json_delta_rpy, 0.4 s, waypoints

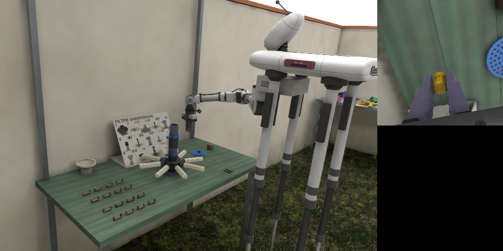R 824 -46 129, 1 0 -100, -100 1 -1, 18. Base. Camera -531 1436 744, 65 -71 -28, -72 -69 6

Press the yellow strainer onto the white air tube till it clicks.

{"arm": {"position": {"x": -68.6, "y": 123.0, "z": 67.7}, "rotation": {"roll": 0.1, "pitch": 0.3, "yaw": 0.1}, "grip": 0.08}, "base": {"forward": -0.2, "left": 0.1, "turn_left": 0.0}}
